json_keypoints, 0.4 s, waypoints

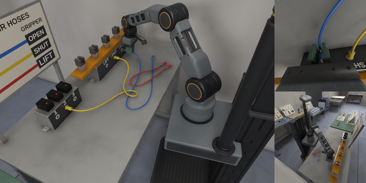R 497 -311 907, 7 -1 -100, 15 99 0, 14. Base. Camera 122 696 1551, 24 -70 -68, -96 -29 -4
{"arm": {"points": [488.5, -309.4, 1027.0, 494.1, -328.1, 907.3, 499.4, -294.0, 907.2]}, "base": [0.0, 0.0, 0.000]}

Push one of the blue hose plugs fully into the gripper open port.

{"arm": {"points": [491.3, -309.4, 1024.8, 499.2, -321.0, 905.2, 502.1, -300.8, 905.2]}, "base": [-0.1, 0.0, 0.000]}
